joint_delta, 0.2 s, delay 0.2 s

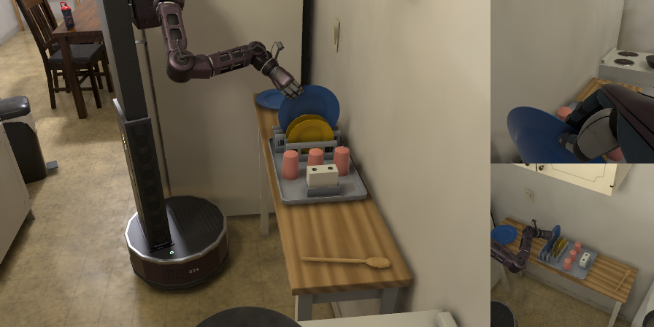R joints -23 50 19 109 -1 -70 125, 389 -540 244, 65 -17 -74, -17 -98 8, 0, tips 13 31 103, 18 43 105, 5 41 104, -10 39 101, -23 41 92. Torso joints 901. Base. Camera -336 -1769 871, 32 78 -54, 91 -41 -4

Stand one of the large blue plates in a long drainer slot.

R514478469459467537515500t499522489i499484491m499492495r500498499l500500500
